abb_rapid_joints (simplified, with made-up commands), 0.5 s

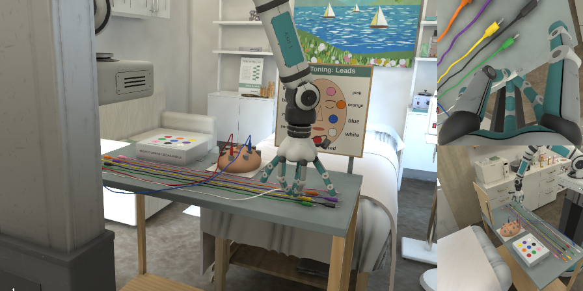R joints 52 55 101 2 24 128, 379 -401 59, 1 1 -100, -100 2 -1, 9, tips 0 -12 146, 94 -31 143, 7 10 146, -7 10 146, -95 -31 142. Torso joints 877. Base. Camera -589 -612 430, 88 40 -25, 41 -91 3
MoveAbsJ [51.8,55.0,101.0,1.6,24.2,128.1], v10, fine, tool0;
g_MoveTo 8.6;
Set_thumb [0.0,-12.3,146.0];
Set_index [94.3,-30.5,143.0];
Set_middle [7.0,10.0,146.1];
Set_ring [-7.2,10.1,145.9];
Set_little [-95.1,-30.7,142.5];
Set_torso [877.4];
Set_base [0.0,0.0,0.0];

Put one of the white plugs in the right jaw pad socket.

MoveAbsJ [41.9,40.4,113.2,15.3,28.8,129.5], v300, fine, tool0;
g_MoveTo 0.0;
Set_thumb [0.0,-3.4,141.1];
Set_index [89.0,-28.7,144.9];
Set_middle [3.7,3.9,142.6];
Set_ring [-3.3,3.6,142.0];
Set_little [-89.5,-28.9,144.8];
Set_base [-0.2,0.1,0.0];
